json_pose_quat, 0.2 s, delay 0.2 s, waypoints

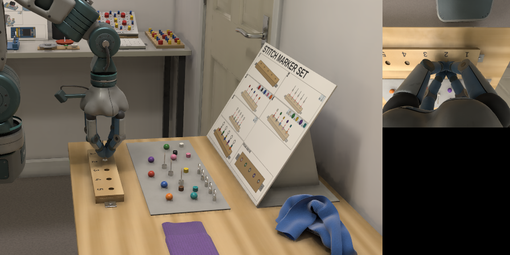R 361 -155 49, 0 0 -100, 73 68 0, 0, tips 0 -8 158, 7 0 157, 0 9 158, -9 0 158. Base. Camera 204 -1452 580, 26 90 -34, 97 -26 4
{"arm": {"position": [0.361, -0.155, 0.049], "rotation": [0.001, 0.397, 0.918, 0.000], "gripper": 0.000, "thumb": [0.000, -0.008, 0.158], "index": [0.007, 0.000, 0.157], "middle": [0.000, 0.009, 0.158], "ring": [-0.009, 0.000, 0.158]}, "base": [0.000, 0.000, 0.000]}

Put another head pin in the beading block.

{"arm": {"rotation": [0.001, 0.394, 0.919, 0.000], "thumb": [0.000, -0.006, 0.157], "index": [0.005, 0.000, 0.156], "middle": [0.000, 0.007, 0.157], "ring": [-0.007, 0.000, 0.157]}}
